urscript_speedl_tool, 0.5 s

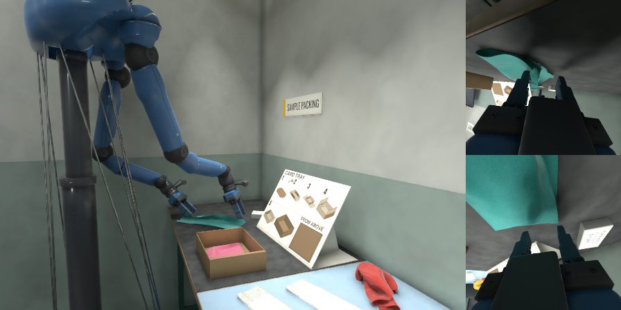R 38 414 1308, 39 91 -11, 27 0 96, 50. L -218 429 1394, 72 67 -19, 28 -2 96, 50. Base. Camera 462, 0 10 100, 100 1 0

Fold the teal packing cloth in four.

speedl(in_tool([0.015, -0.026, -0.045, 0.09, 0.10, 0.45]), a=5) # right
rq_move(112) # right
speedl(in_tool([0.000, 0.044, 0.000, -0.05, 0.01, 0.06]), a=5) # left
rq_move(120) # left
set_base([0.000, 0.000, 0.000])
